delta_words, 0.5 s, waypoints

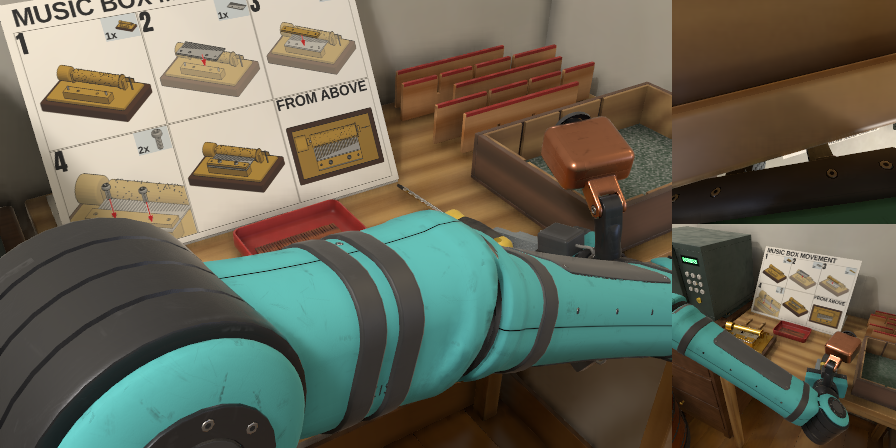R 164 504 690, -64 21 74, -76 -1 -65, 34. Camera 524, -1 56 83, 100 2 0

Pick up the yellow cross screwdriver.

R down 5 tipaway 0 open 13
